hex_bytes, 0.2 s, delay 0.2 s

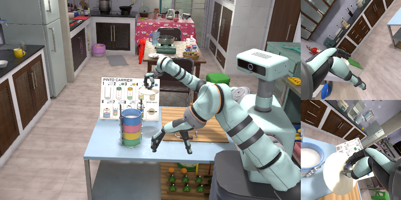R 9 638 1511, -3 100 6, -70 -6 71, 17, tips 12 23 104, 20 52 105, 6 53 105. L 76 468 654, 0 100 0, 99 0 -15, 81, tips 13 10 103, 18 -89 104, 3 -90 105. Base. Camera 988, 1 43 90, 100 -3 0

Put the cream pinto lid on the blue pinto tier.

A3588A8118018216F9F9A8008008008008008008008008007FC7FF801800800800000800800800800800800800800800800800800
